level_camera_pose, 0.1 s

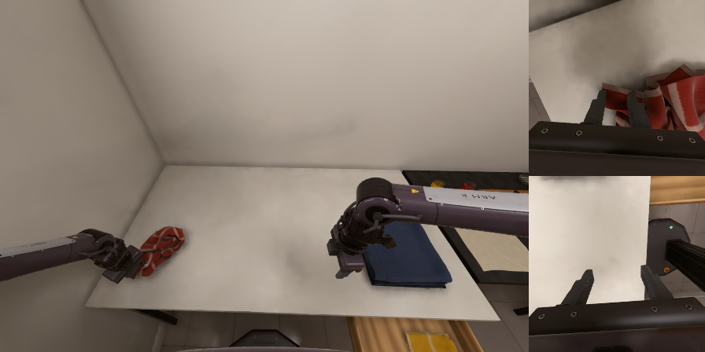R 216 584 212, 0 100 0, 0 0 -100, 70. L -509 785 249, -19 98 9, 41 0 91, 31. Base. Head 0 46. Camera 1607, 0 72 70, 100 0 0
R554646303500600500500500400070 L373696312481598509541500591031 B500500500 E500500

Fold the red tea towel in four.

L373697312481598509541500591031 E500501
